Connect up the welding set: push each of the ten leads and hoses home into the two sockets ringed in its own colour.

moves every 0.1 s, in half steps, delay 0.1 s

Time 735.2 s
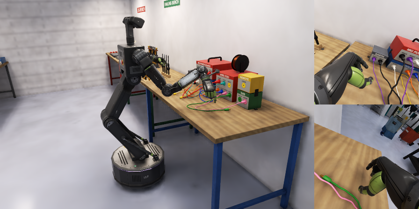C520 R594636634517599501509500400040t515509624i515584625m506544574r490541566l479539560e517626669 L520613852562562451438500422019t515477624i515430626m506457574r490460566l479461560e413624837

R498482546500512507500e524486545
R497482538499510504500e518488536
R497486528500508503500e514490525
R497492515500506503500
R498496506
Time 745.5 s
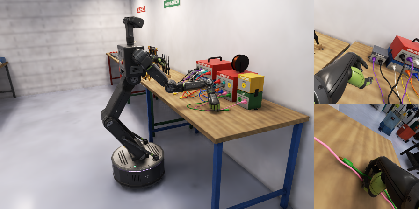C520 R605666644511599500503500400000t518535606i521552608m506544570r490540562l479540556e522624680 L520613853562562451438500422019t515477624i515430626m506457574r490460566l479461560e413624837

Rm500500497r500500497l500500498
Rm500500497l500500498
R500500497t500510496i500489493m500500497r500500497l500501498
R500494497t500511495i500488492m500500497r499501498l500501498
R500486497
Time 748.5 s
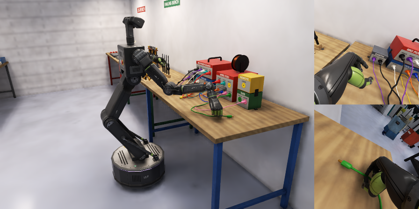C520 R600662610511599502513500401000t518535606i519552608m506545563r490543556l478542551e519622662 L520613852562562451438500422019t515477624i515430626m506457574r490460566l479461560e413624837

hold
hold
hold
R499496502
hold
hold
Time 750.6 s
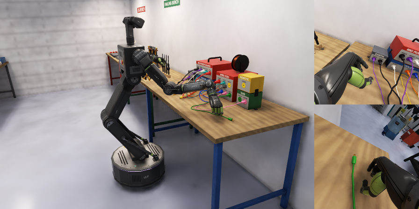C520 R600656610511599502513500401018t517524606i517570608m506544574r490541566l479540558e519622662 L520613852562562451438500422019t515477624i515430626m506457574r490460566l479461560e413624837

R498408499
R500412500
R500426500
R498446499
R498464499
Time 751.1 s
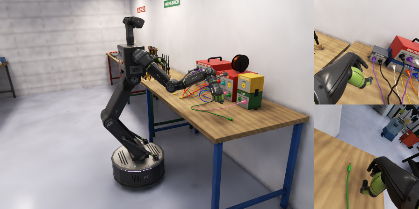C520 R600635610511599502513500401018t517524606i517570608m506544574r490540566l478539559e524617661 L520613852562562451438500422019t515477624i515430626m506457574r490460566l479461560e413624837

R497480500
hold
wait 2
Rt500499501i500501502
Rt501494509i499508511
Rt502481517i498521517
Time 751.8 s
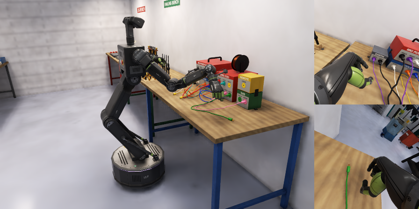C520 R600632610511599502513500401019t517524607i517571609m506544574r490540566l478539559e525615660 L520613852562562451438500422019t515477624i515430626m506457574r490460566l479461560e413624837

Rt499470515i499528513
Rt498471507i500522505
Ri500514499
Rt498492499
Ri500503499
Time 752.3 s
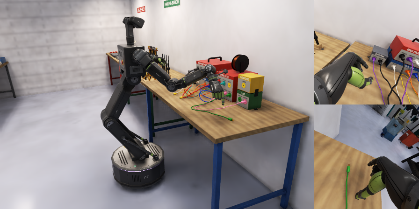C520 R600632610511599502513500401070t516489623i515604624m506544574r490540566l478539559e525615660 L520613852562562451438500422019t515477624i515430626m506457574r490460566l479461560e413624837

hold
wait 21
R500498503500506493500t500505502i500492502
R502498507501516488500t500512502i500482502
R504498511501530478500t500512501
R507498515498542469500t500511500i500488500
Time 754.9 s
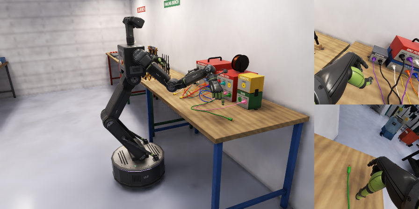C520 R600632611516599501508500400064t515492624i515597625m506544574r490540566l478539559e525616662 L520612852562562451438500422019t515477624i515430626m506457574r490460566l479461560e413624837

R507500520493550462500t500507500i500489500
R511500523490554460500i500489500
R512500524487554460500t500503498i500489500e499510539
R514500525485552464500t500508500
R512500521483544470500t500511500i500495500
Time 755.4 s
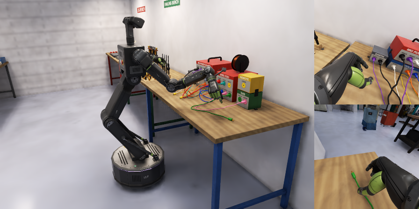C520 R605632616545588482463500407041t515504625i515577626m506544574r490540566l478539559e525620672 L520613852562562451438500422019t515477624i515430626m506457574r490460566l479461560e413624837

R510500517483536475500t500511500i500496500
R504500511490524483500t500510500
R502498507494514491500t500501500
R499498502496508495500t500504499i500493498m500500499r500500499
Rt500504500i500499500m500499500r501500500
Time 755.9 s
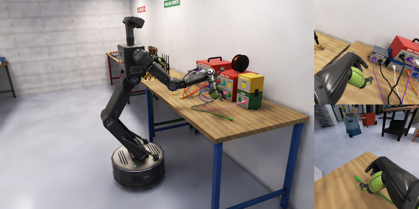C520 R607632619552575459438500422025t515518625i515571626m506544574r490540566l478539559e527618678 L520613853562562451438500422019t515477624i515430626m506457574r490460566l479461560e413624837

R498498499t500505500m500500501
Rt500504500i500498500m500500501
Rt500501500i499500500 B501499500
Rt500501500i500501500r499500500 B506493500
Ri500502500 B515482500
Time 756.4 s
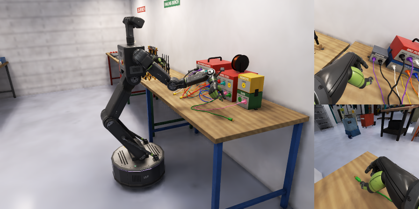C520 R607632619552574457437500422018t515523624i515568625m506543575r491540566l478539559e527618678 L520613852562562451438500422019t515477624i515430626m506457574r490460566l479461560e413624837

B525470501
B531462501
B533460500
B530464500
B523472500
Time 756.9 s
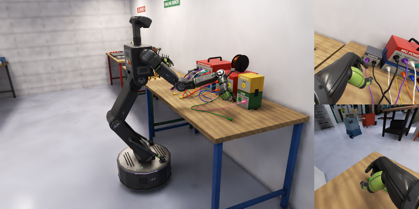C520 R626632608552574458437500422019t515523625i515570625m506543575r490540566l478539559e545618667 L538612841562562451438500422019t515477624i515430626m506457574r490460566l479461560e431624827

B512485501
hold
hold
hold
hold
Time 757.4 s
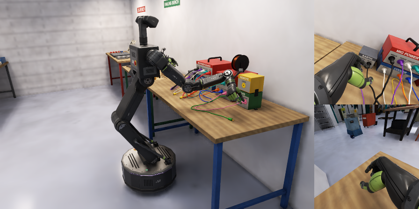C520 R633631604553574457437500422019t515523625i515570625m506543575r490540566l478539559e553619663 L545612837562562451438500421019t515477624i515430626m506457574r490460566l479461560e438624821

hold
hold
hold
hold
hold
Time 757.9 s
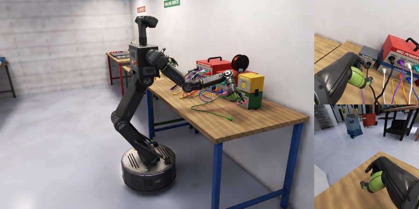C520 R634632604552574457437500422019t515523625i515570625m506543575r490540566l478539559e553618663 L546613837562562451438500421019t515477624i515430626m506457574r490460566l479461560e439624821

hold
R488504503500506500500
R474512508500514500500
R452522514500526500500
R431532519500536500500
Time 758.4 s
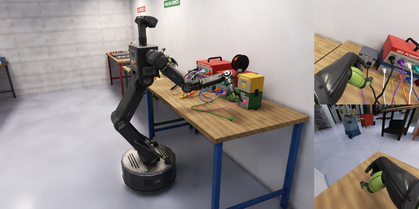C520 R631633605550574455433500425019t515523625i515570625m506543575r490540566l478539559e552619664 L546613837562562451438500421019t515477624i515430626m506457574r490460566l479461560e439624821

R422548522500542500500
R430562518500540500500
R458570506500526503500
R485570494500512503500
R500552490
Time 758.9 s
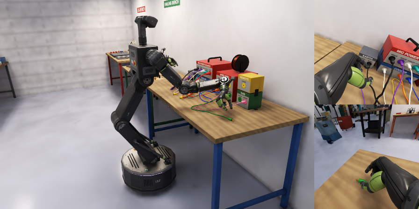C520 R614647609533574442413500450019t515523625i515570625m506543575r490540566l478539559e548624669 L546613837562562451438500421019t515477624i515430626m506457574r490460566l479461560e439624821

R500530493
R501512496
hold
R498498499
hold
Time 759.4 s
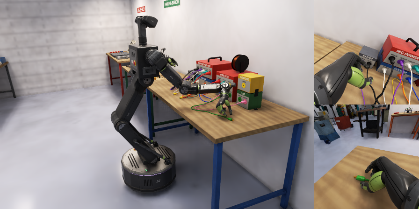C520 R614656607532574441412500452019t515523625i515570625m506543575r490540566l478539559e548624667 L546613837562562451438500421019t515477624i515430626m506457574r490460566l479461560e439624821

hold
hold
hold
R500498497
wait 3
R500500497t500503500i500499500
R500500493501498498500t500509498i500493498m500500498r500501498l501500499
R503502490t500503500i500498500m500500499r500501500l501500500
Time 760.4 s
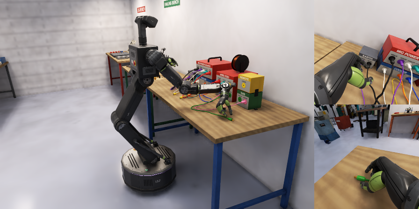C520 R615656607532574441413500452018t515524625i515570625m506543575r490540566l478539559e548623667 L546613837562562451438500421019t515477624i515430626m506457574r490460566l479461560e439624821

R503504490500498500500t501509498i501492499m500500498r500500498l500500499
R503504490498496499500t500501500i500501500m500500501r500500501l500500501
R502504491t501509498i501492498m500500499r500500499l500500499
R502504491500498500500t499495501i499503501m500500501r500500501l500500501
R500506493
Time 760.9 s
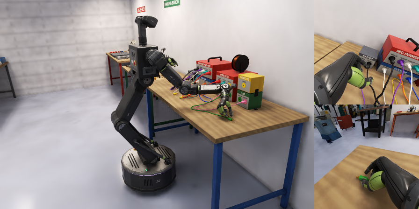C520 R616657604534574442414500449006t516532623i516564624m506543573r490540565l479539559e548624666 L546613837562562451438500421019t515477624i515430626m506457574r490460566l479461560e439624821

R499508494
R501508496
R500508497
R500510497
R498512499
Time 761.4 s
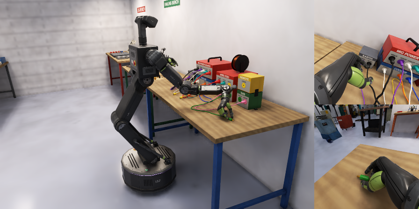C520 R616660603534574442414500449013t515527624i515566625m506543574r490540566l478539560e549623665 L546613837562562451438500421019t515477624i515430626m506457574r490460566l479461560e439624821

R498510499
R498508499
R498510499
R498498499
hold
